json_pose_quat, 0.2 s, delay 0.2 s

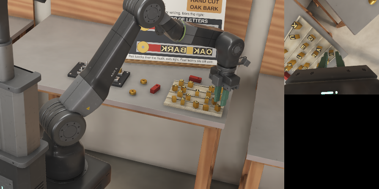R 551 -352 901, 0 0 -100, -47 -88 0, 24. Camera -920 -749 1800, 77 38 -52, 48 -88 7
{"arm": {"position": [0.551, -0.352, 0.901], "rotation": [0.000, 0.970, -0.242, -0.001], "gripper": 0.024}}

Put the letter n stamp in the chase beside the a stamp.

{"arm": {"position": [0.551, -0.350, 0.901]}}
